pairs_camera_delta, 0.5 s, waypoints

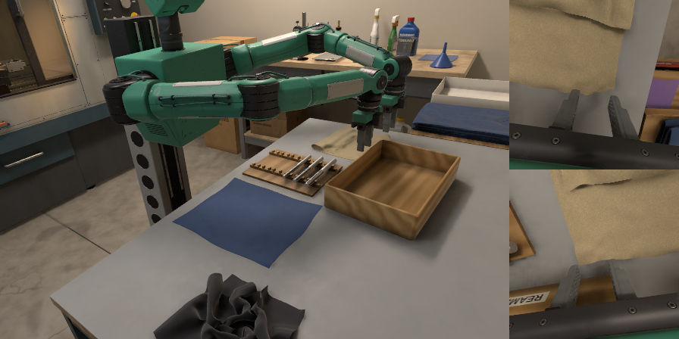R 355 -79 1070, 6 88 46, 68 -38 63, 39. L 484 -155 1190, 7 88 47, 68 -39 63, 40. Base. Camera 514, -6 -88 -48

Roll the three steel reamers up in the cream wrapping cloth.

R: position x=+4 y=+33 z=+16 | L: position x=+4 y=+35 z=+16 | base forward=+0 left=+0 turn_left=+0.0
